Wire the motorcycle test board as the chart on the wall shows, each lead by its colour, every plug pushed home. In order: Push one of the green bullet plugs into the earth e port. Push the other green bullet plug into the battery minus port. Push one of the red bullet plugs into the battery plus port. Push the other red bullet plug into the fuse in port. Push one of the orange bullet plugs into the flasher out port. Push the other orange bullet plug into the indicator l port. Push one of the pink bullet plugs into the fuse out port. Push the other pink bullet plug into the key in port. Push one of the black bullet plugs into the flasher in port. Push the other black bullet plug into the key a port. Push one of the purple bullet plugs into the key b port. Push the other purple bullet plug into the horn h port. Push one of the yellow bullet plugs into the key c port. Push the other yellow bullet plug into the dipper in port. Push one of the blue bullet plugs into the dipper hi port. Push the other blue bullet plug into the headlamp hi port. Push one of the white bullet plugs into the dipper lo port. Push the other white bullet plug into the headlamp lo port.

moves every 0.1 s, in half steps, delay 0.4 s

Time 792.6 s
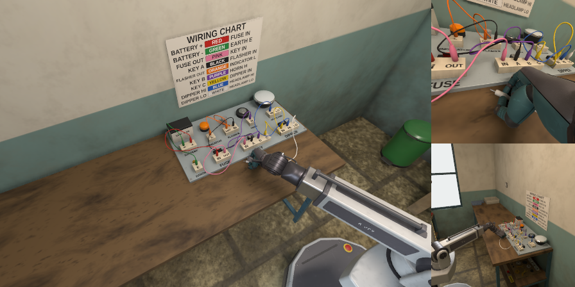C550 R537710398460591507517500598000t519537602i519558602m507534583r492531575l483531567e576668353

R499508504t499507497i502491496m500499496r500499496l501500498
R500506503m500499496r500499496l500500498
R500504503m500500497r500499496
Ri501491495m500500497r500500496l500501499
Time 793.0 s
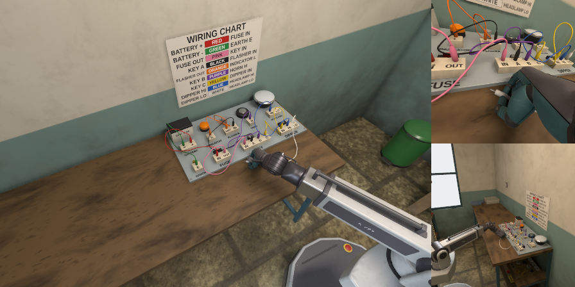C550 R537710398460591507517500598000t519537602i519558603m507532578r492529570l484530561e576668353

R500504503
R500500503m500501498l500501499
R500494503m500501498r499500497
R501480501499498499500
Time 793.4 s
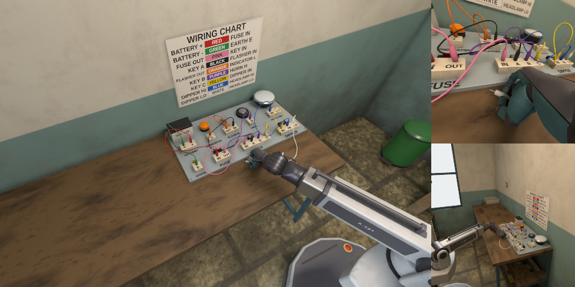C550 R537710398460591507518500598000t519537603i521558603m507531574r492528567l483530558e576668353

R504466501499496493500t500504496i499495497m500500498l501500500
R513450501497490480500t501502498i499498499
R520440500497482466500
R527434501497476458500t500502497i500497498
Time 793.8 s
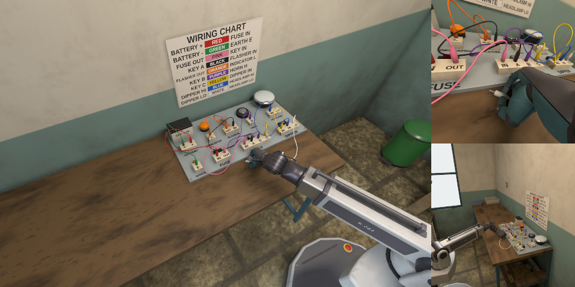C550 R537709398460591507517500598000t518537604i521557603m507532571r492528564l483531557e576667353

R530432504497474455500t500503497i501495498
R537432511501468456500t500504497i501494497r500501499
R541438518503462460500t500505496i501493496
R548446525506456466500t500506496i501492496
